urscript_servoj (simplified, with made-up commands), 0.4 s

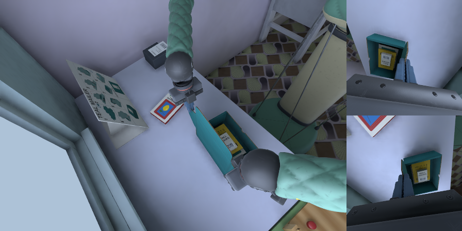R joints 57 45 -66 102 74 -86 -29, 765 -200 213, -1 18 -98, -99 16 4, 2. L joints 98 30 -122 93 105 -55 -43, 808 86 213, -6 -16 -98, 99 -13 -4, 2. Torso joints 867. Base. Camera 988 109 839, -21 -45 -87, -79 60 -12
right: servoj([0.9924, 0.7937, -1.1548, 1.7863, 1.2947, -1.4971, -0.5132])
right: rq_move(251)
left: servoj([1.7048, 0.5183, -2.1336, 1.6187, 1.8373, -0.9618, -0.7443])
left: rq_move(251)
set_torso([0.867])
set_base([0.000, 0.000, 0.0000])

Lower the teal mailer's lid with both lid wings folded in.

right: servoj([0.9477, 0.8024, -1.1265, 1.8674, 1.1878, -1.4914, -0.0254])
right: rq_move(255)
left: servoj([1.7658, 0.5227, -2.2135, 1.7141, 1.7447, -0.8501, -0.2049])
left: rq_move(255)
set_base([0.000, 0.000, -0.0002])
